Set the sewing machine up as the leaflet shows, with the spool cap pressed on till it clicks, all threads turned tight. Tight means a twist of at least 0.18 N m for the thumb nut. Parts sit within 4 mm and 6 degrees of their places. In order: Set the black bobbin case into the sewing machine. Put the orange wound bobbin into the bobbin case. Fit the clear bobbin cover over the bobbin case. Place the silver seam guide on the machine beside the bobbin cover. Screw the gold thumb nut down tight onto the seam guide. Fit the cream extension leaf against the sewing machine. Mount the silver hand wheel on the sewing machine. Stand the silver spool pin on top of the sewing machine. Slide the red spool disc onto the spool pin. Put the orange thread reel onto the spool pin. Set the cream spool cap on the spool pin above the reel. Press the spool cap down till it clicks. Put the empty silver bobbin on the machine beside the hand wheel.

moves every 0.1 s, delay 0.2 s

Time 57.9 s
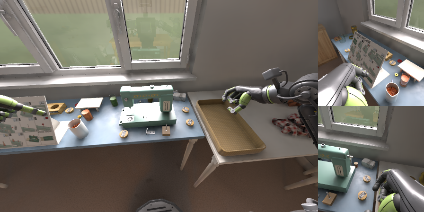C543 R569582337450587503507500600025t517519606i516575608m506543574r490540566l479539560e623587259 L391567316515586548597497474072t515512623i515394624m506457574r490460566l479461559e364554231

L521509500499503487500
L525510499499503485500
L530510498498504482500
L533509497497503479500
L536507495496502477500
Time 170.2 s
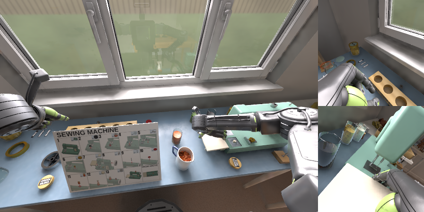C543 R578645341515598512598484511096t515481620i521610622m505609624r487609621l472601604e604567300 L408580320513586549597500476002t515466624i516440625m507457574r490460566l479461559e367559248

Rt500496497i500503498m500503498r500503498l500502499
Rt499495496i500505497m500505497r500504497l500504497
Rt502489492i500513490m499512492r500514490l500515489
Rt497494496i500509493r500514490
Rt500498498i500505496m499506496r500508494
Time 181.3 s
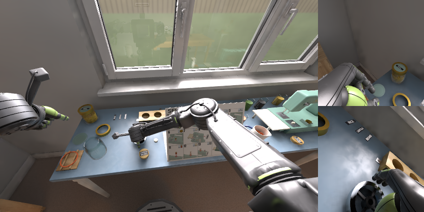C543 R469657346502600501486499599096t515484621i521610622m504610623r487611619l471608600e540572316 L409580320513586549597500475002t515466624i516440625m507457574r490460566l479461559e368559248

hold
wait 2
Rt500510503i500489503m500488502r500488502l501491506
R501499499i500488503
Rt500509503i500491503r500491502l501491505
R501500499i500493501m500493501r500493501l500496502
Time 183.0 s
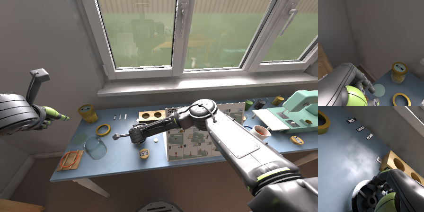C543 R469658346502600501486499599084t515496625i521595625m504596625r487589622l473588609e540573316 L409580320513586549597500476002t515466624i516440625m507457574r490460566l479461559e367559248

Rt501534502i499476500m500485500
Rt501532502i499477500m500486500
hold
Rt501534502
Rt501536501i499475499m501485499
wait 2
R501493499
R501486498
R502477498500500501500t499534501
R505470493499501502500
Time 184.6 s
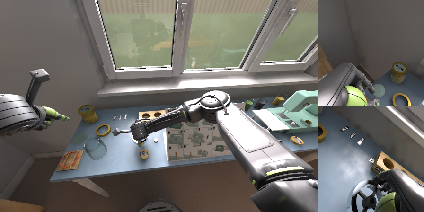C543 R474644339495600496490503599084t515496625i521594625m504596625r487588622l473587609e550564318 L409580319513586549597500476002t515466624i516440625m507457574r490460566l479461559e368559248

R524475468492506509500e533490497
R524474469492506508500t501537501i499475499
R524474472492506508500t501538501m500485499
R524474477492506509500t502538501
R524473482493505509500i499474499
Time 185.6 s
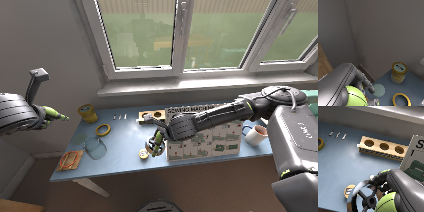C543 R497616313460588475508530595084t515495625i521594625m504596625r488589622l473587609e590555310 L409580320513586549597500475002t515466624i516440625m507457574r490460566l479461559e367558248

R524467517494505509500
R524467520494505509500
R523469520494505508500t502534501
R518475517496505507500
R513481512497504505500t502533502
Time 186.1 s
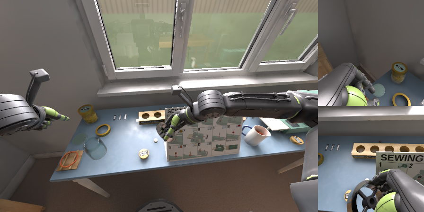C543 R509600320443576470511543589084t515496625i521594625m504596625r488589622l473587609e609550295 L409580320513586549597500475002t515466624i516440625m507457574r490460566l479461559e367558248

R507489505
Rt501531502i499476500m500486500
R500499499500500500500
Rt501532502
Rt501534501i499475499m500485499
Rt501536501i499474499
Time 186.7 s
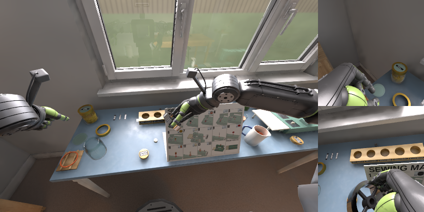C543 R515592326435570470513549586085t515495625i521594625m504596625r488588622l473587609e614550289 L408580320513586549597500476002t515466624i516440625m507457574r490460566l479461559e367558248

B500499500
Rt501535501 B500496500
Rt501534501i500474499 B500492500
B499487500
Rt501533501 B499483500
R503498499500500501500 B499479500
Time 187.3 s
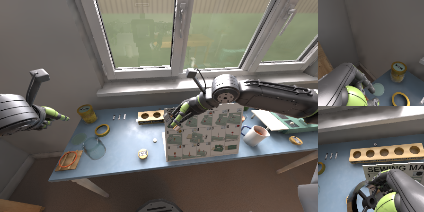C543 R515592326436570470513549586084t515496625i521594625m503596625r487588622l473587609e614550290 L409581320513586549597500475002t515466624i516440625m507457574r490460566l479461559e367558248

R502498499t501532502i499475499 B499476500
B499472500
Rt500531502m501486499 B499468500
B499464500
B499460500
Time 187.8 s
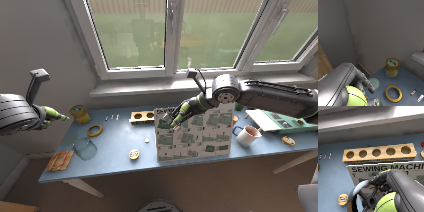C543 R515592326435570470512549586085t515495625i520594625m503595625r487588622l473587609e613550289 L409580320513586549597500475002t515466624i516440625m507457574r490460566l479461559e366558248

B498457500
B498454500
B498451500
B498448500
B498445500
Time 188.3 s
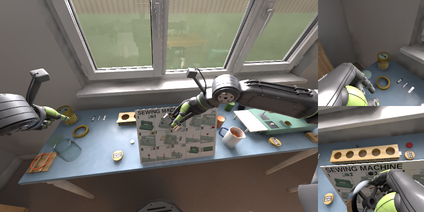C543 R515592326435570470512549586085t514495625i520594625m504595625r487588622l473587609e612550289 L409580320513586549597500475002t515466624i516440625m507457574r490460566l479461559e364558248

B498442500
B498440500
B498438500
B497437500
B497435500
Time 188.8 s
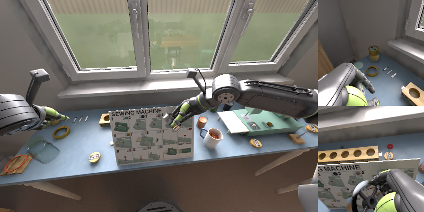C543 R515592326435570470512549586085t514495625i520594625m504595625r487588622l473587609e611550289 L409580320513586549597500475002t515466624i516440625m507457574r490460566l479461559e364558248

B497433500
B498432500
Rt502531502 B498431500
B497431500
B497431500
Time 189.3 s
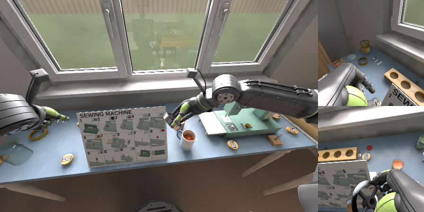C543 R515592326435570470512549586085t514495625i520594625m504595625r487588622l473587609e611550289 L409580320513586549597500476002t515466624i516440625m507457574r490460566l479461559e363558248

B497431500
B497430500
B497430500
B498431500
B498432500
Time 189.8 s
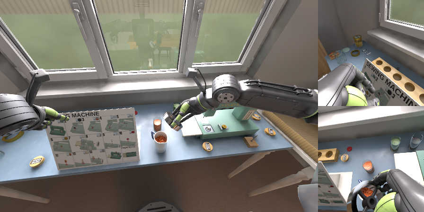C543 R515592326435570470512549586085t515495625i520594625m504595625r487588622l473587609e611550289 L409580320513586549597500475002t515466624i516440625m507457574r490460566l479461559e363558248

Rt501530502r500497500 B498434500
B497435500
B497436500
B497438500
B498440500
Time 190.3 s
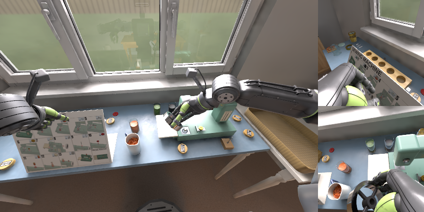C543 R515592326435570470512549586085t515495625i520594625m504595625r487588622l473587609e611550289 L409580320512586549597500476002t515466624i516440625m507457574r490460566l479461559e363558248

B498443500
B498445500
B498448500
Rt501529502 B498450500
B498454500
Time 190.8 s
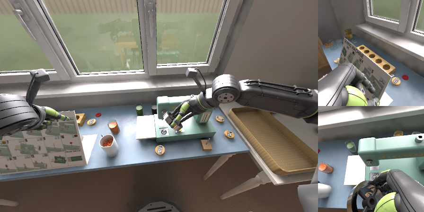C543 R515592326435570470512549586085t515495625i520594625m504595625r487588622l473587609e611550289 L408580320512586549597500476002t515466624i516440625m507457574r490460566l479461559e364558248

B498457500
B499460500
Rt501528503i500477500 B499464500
Rm500487500 B499468500
Rt501527503 B499472500
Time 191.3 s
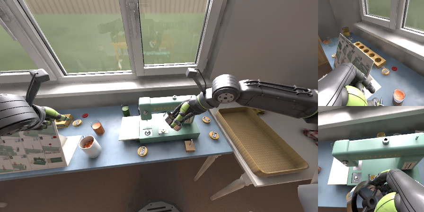C543 R514592326435570470512549586085t515495625i520594625m504595625r487588622l473587609e612550289 L408580320512586549597500476002t515466624i516440625m507457574r490460566l479461559e364558248

Rt501531502i500476499 B499475500
Rt501535502i500474499m500486499r501497500 B499479500
Rt501536502 B499483500
Rt501535502 B499488500
Rt501533502i499474499 B500492500
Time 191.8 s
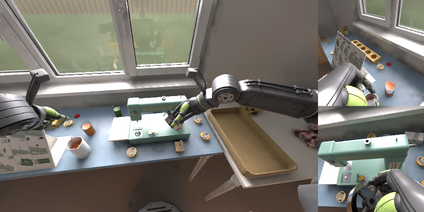C543 R514592326435570470512549586085t515494625i521593625m504595625r487588622l473587609e613550289 L408580320512586549597500476002t515466624i516440625m507457574r490460566l479461559e365558248

B500496500
hold
hold
hold
hold
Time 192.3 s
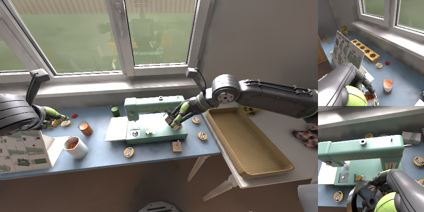C543 R515592326435570470512549586085t515494625i521593625m503595625r487588622l473587609e614550289 L408580320512586549597500476002t515466624i516440625m507457574r490460566l479461559e367558248

hold
R510502506498502503500
R520506513496504506500
R530510520494506509500t501532502m501486499
R536512525492507511500
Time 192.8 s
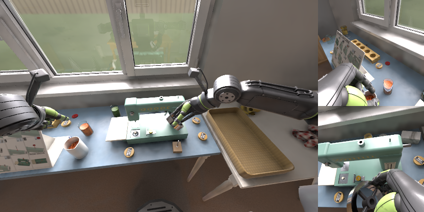C543 R517593328432567469513551585085t515494625i521593625m503595625r487588622l473587609e616551288 L409580320513586549597500475002t515466624i516440625m507457574r490460566l479461559e367558248

R538514527491507512500
R538514527491508513500
R538514527492508512500
R538514527492508512500
R537514527491508512500
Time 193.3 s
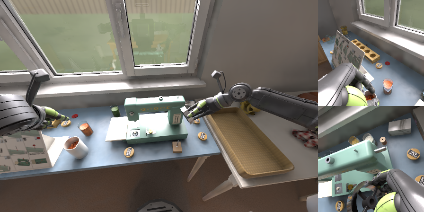C543 R536600341416545471510567574085t515494625i521593625m504595625r487588622l473587609e622558278 L408580320512586549597500475002t515466624i516440625m507457574r490460566l479461559e367558248

R536513527491508512500
R531512529491508512500e493508511
R525510531491508512500
R517507534491508512500
R510505535491508511500
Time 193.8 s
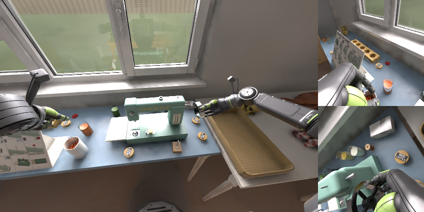C543 R554608358404520479503580560085t514494625i521593625m504595625r487588622l473587609e621563279 L408580320512586549597500476002t515466624i516440625m507457574r490460566l479461559e366558248

R503501531493506508500
R499499523495505506500
R499498512497503503500
hold
hold
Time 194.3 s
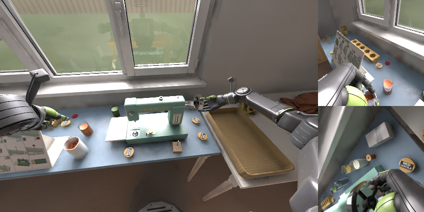C543 R558609374401502488496587549085t515494625i521593625m504595625r487588622l473587609e611570291 L408580319512586549597500475002t515466624i516440625m507457574r490460566l479461559e367558247

hold
hold
hold
R499498499
R498498499
hold
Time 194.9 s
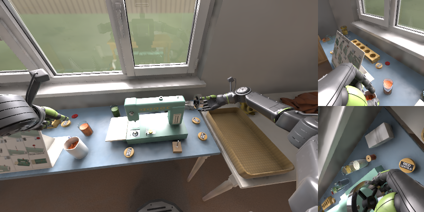C543 R558609374401502489496587549085t514494625i521593625m504595625r487588622l473587609e610570292 L408580319512586549597500476002t515466624i516440625m507457574r490460566l479461559e367558248

hold
Rt502531502
hold
R495496499500500501500e498507501
R488494498e499508499
R484493498500500502500
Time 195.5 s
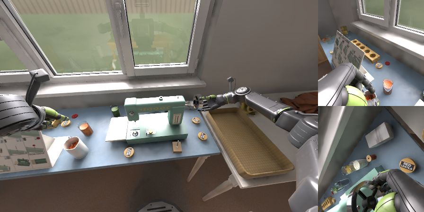C543 R558609374401502489496587549085t515495625i521593625m504595625r487588622l473587609e610570292 L408580319512586549597500476002t515466624i516440625m507457574r490460566l479461559e367558248

R485493498
R488497497
R491500497
R494501497
Rt501530502m500487499
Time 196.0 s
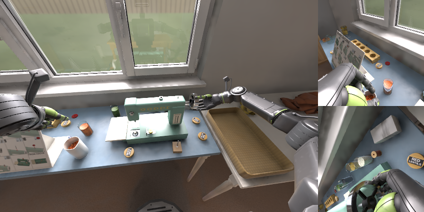C543 R551608374401500489494587549085t515495625i521593625m504595625r487588622l473587609e610572291 L408580319512586549597500476002t515466624i516440625m507457574r490460566l479461559e367558248

hold
hold
R499499499
R498500499t501529502i499475499m501487499
R497501498
R497500498
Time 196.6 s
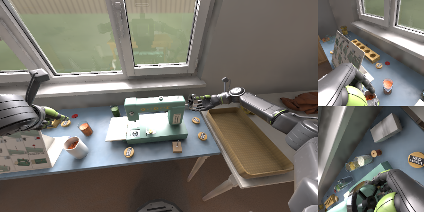C543 R549609374401500489494587549085t515495625i521593625m504595625r487588622l473587609e610573291 L408580319512586549597500476002t515466624i516440625m507457574r490460566l479461559e367558248

R498499498t501528502
R498498498
R498498498
R498498499t501527503i500477500m500488499r500498500
R497498499
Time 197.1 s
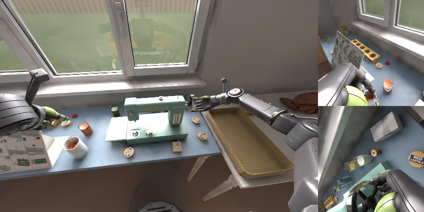C543 R548609373401500489494587549084t515495625i521593625m504595625r487588622l473587609e610573291 L408580319512586549597500476002t515466624i516440625m507457574r490460566l479461559e367558248

Rt501526503
R498498498t501529502i499476499
Rt501532502i499475499m501487499
Rt501533502i499474499r501497500
Rt501531502
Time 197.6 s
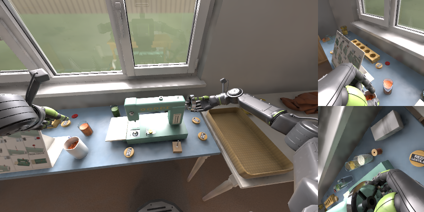C543 R547610373401500489494587549085t515494625i521593625m504595625r487588622l473587609e610573291 L408580319512586549597500476002t515466624i516440625m507457574r490460566l479461559e367558248

R499498499t501529502i500475499
R493498498
R487498498
R485498498t501528502i499476499m500488499r500498500
R487498497
R490498498t502527503i499478500
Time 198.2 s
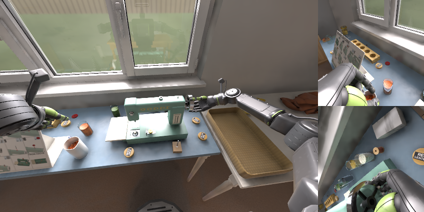C543 R543610373401499489494587549084t514494624i521593625m504595625r487588622l473587609e610573292 L408580320512586549597500476002t515466624i516440625m507457574r490460566l479461559e366558248

R493498498t502526503
Rt502525503i500479500m501489500
Rt501527503i500478500
Rt501529503i499477500
Rt501531502i499476499m500487499
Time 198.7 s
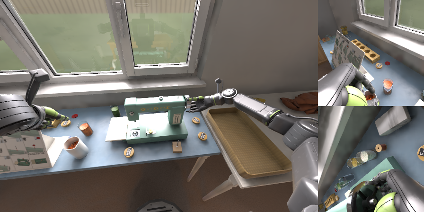C543 R540610372401500489494587549085t515494625i521593625m504595625r487588622l473587609e609574292 L408580320512586549597500476002t515466624i516440625m507457574r490460566l479461559e367558248

Rt502532502i499475499r501497500
Rt502534502i499473499m500486499
hold
Rt501516503i500487501m500493500r500498500
Rt499500500i501500500m501500500r499500500
Rt500498500i500502500m500502500r500502500l500502500
Rt500498499i500504500m500504500r500505500
Rt501494497i500509499m500512499r501517500l500510496
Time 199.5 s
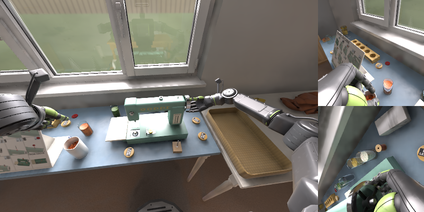C543 R540609372401500489494587549088t514492624i521595625m504596625r487588622l473587609e610574292 L408580320512586549597500476002t515466624i516440625m507457574r490460566l479461559e367558248

Rt501490495i500513497m500513498r501518499l500516492
R500500499t500494498i500509498m500508499r501513498
Rt500499500i500504499r500506498l499509495
Rr500502499
Ri500499500m500499500r500501500
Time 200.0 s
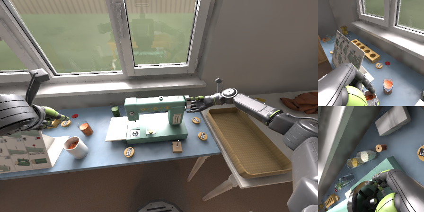C543 R540609372401500489494587549096t515483621i521609623m504609624r488607621l472604602e610574292 L408580320512586549597500476002t515466624i516440625m507457574r490460566l479461559e367558248

hold
hold
R503499499
R507499500
R512499501
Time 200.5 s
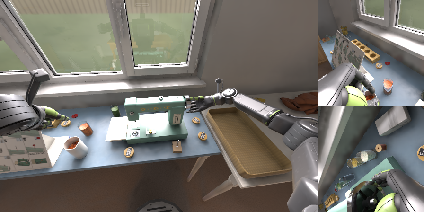C543 R540609372401500489494587549096t515486622i521608623m504608624r488609621l472606601e609574292 L408580320512586549597500476002t515466624i516440625m507457574r490460566l479461559e367558248

R515499501
R518499501
R520499501
R516499500
hold
